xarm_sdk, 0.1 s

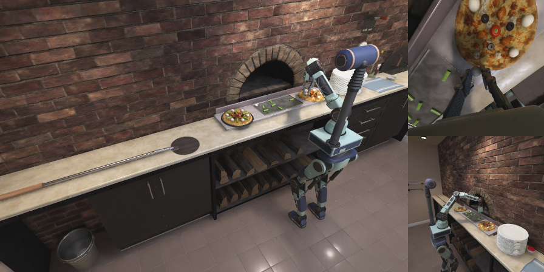R 526 -175 85, 0 0 -100, -49 -87 0, 26. Base. Camera -863 1353 1030, 75 -28 -60, -38 -92 -5
arm.set_servo_cartesian([525.8, -175.3, 85.1, 179.9, 0.1, -29.5])
arm.set_gripper_position(161)
base.move(0.0, 0.0, 0.0)

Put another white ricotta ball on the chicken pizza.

arm.set_servo_cartesian([518.0, -209.3, 60.4, 179.6, 0.0, -29.5])
arm.set_gripper_position(152)
base.move(0.0, 0.1, 0.0)
